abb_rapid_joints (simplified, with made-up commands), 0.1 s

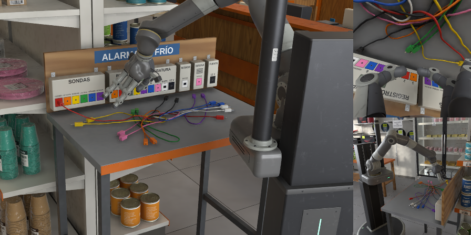R joints -10 42 43 95 -73 48 -56, 608 422 90, 40 15 -91, -57 82 -12, 22, tips 0 -24 158, 30 123 158, 0 22 160, -30 124 158. Torso joints 727. Camera -1175 636 687, 91 -20 -36, -20 -98 4
MoveAbsJ [-10.4,42.1,42.8,95.0,-72.6,47.8,-55.8], v10, fine, tool0;
g_MoveTo 22.4;
Set_thumb [0.0,-24.1,157.5];
Set_index [30.3,123.2,158.4];
Set_middle [0.0,21.6,159.6];
Set_ring [-30.3,124.0,157.7];
Set_torso [727.4];

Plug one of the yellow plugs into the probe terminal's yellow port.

MoveAbsJ [-3.2,46.4,51.8,95.0,-68.9,42.1,-75.0], v400, fine, tool0;
Set_thumb [0.0,-24.0,157.6];
Set_index [30.3,125.2,156.4];
Set_middle [0.0,22.3,160.0];
Set_ring [-30.3,126.0,155.7];
